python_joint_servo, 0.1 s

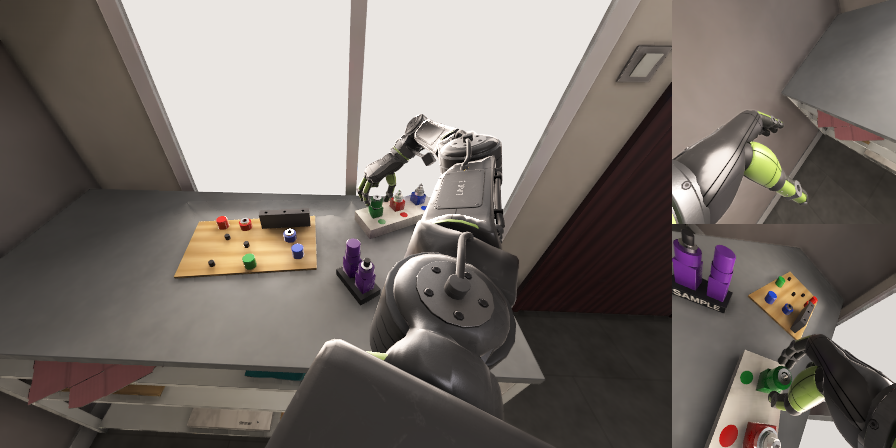R joints 94 92 -116 36 144 -84 -103, 256 -718 93, 0 -1 -100, 78 62 0, 44, tips 15 17 124, 24 76 125, 6 76 125, -10 40 66, -21 39 59. L joints 66 18 -40 93 32 -104 40, 580 111 231, 0 0 -100, -100 0 0, 96, tips 15 12 123, 21 -106 124, 4 -106 125, -13 -107 122, -28 -104 102. Torso joints 378. Base. Head -63 41. Camera 61 -78 574, 35 -67 -66, -89 -46 0
right.servo_j([1.649, 1.609, -2.019, 0.625, 2.518, -1.463, -1.801])
right.gripper.move(0.044)
right.move_thumb(0.015, 0.017, 0.124)
right.move_index(0.024, 0.076, 0.125)
right.move_middle(0.006, 0.076, 0.125)
right.move_ring(-0.010, 0.040, 0.066)
right.move_little(-0.021, 0.039, 0.059)
left.servo_j([1.155, 0.315, -0.694, 1.621, 0.566, -1.818, 0.699])
left.gripper.move(0.096)
left.move_thumb(0.015, 0.012, 0.123)
left.move_index(0.021, -0.106, 0.124)
left.move_middle(0.004, -0.106, 0.125)
left.move_ring(-0.013, -0.107, 0.122)
left.move_little(-0.028, -0.104, 0.102)
torso.move(0.378)
base.move(0.000, 0.000, 0.000)
head.move(-1.091, 0.720)

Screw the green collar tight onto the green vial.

right.servo_j([1.650, 1.612, -2.016, 0.630, 2.514, -1.457, -1.790])
right.gripper.move(0.038)
right.move_thumb(0.015, 0.022, 0.124)
right.move_index(0.024, 0.071, 0.125)
right.move_middle(0.006, 0.071, 0.125)
right.move_little(-0.021, 0.039, 0.060)
head.move(-1.090, 0.719)
